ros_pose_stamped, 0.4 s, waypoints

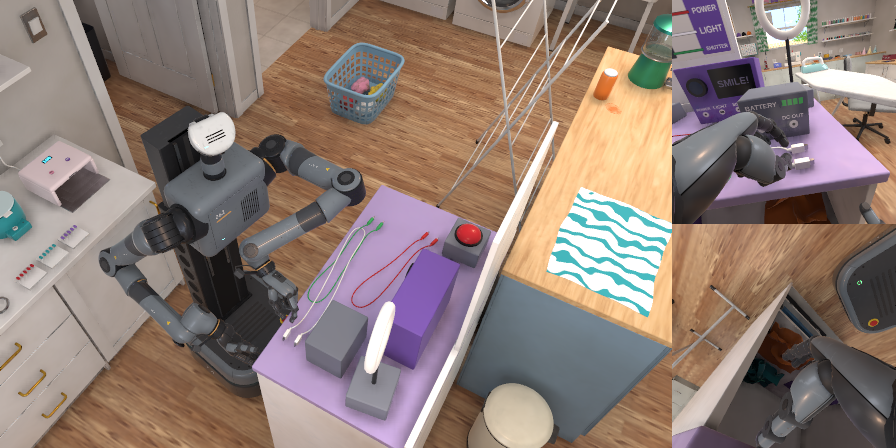R 389 -223 762, 94 33 -5, -9 10 -99, 96, tips 17 -13 122, 29 106 123, 6 107 125, -18 107 121. L 414 -116 902, 35 -40 -85, -90 -38 -19, 0, tips 22 -51 118, 27 -80 123, 6 -44 75, -13 -40 67. Base. Camera 1092 -681 2421, -40 48 -78, 76 65 1
right_pose: {position: {x: 0.3890, y: -0.2231, z: 0.7623}, orientation: {x: -0.564, y: 0.456, z: -0.363, w: 0.585}}
right_gripper: {position: 0.0960}
right_thumb: {thumb_x: 0.0168, thumb_y: -0.0127, thumb_z: 0.1219}
right_index: {index_x: 0.0291, index_y: 0.1060, index_z: 0.1235}
right_middle: {middle_x: 0.0056, middle_y: 0.1070, middle_z: 0.1246}
right_ring: {ring_x: -0.0180, ring_y: 0.1068, ring_z: 0.1211}
left_pose: {position: {x: 0.4142, y: -0.1156, z: 0.9016}, orientation: {x: 0.787, y: -0.552, z: 0.269, w: 0.067}}
left_gripper: {position: 0.0000}
left_thumb: {thumb_x: 0.0222, thumb_y: -0.0508, thumb_z: 0.1180}
left_index: {index_x: 0.0267, index_y: -0.0805, index_z: 0.1226}
left_middle: {middle_x: 0.0056, middle_y: -0.0439, middle_z: 0.0752}
left_ring: {ring_x: -0.0131, ring_y: -0.0402, ring_z: 0.0666}
base: {forward: 0.0000, left: 0.0000, turn_left: 0.000}

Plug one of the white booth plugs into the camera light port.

right_pose: {position: {x: 0.3890, y: -0.2230, z: 0.7624}, orientation: {x: -0.564, y: 0.455, z: -0.363, w: 0.586}}
left_pose: {position: {x: 0.4265, y: -0.1287, z: 0.8795}, orientation: {x: 0.779, y: -0.562, z: 0.268, w: 0.071}}
left_gripper: {position: 0.0018}
left_thumb: {thumb_x: 0.0215, thumb_y: -0.0476, thumb_z: 0.1200}
left_index: {index_x: 0.0273, index_y: -0.0869, index_z: 0.1248}
left_middle: {middle_x: 0.0056, middle_y: -0.0439, middle_z: 0.0753}
left_ring: {ring_x: -0.0131, ring_y: -0.0402, ring_z: 0.0667}
